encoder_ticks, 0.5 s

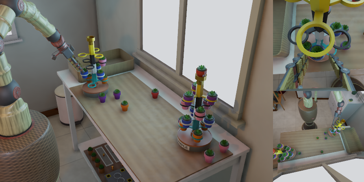R joints -27 -5 57 81 -40 36 82, 615 179 202, 43 -20 -88, -41 -91 1, 60. Torso joints 236. Base. Camera -471 -1129 992, 68 54 -50, 61 -79 -2
1743,1989,2692,2969,1591,2452,2976,60,236,0,0,2048

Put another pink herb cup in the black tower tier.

1842,1889,2615,3125,1825,2475,2668,65,236,0,0,2048
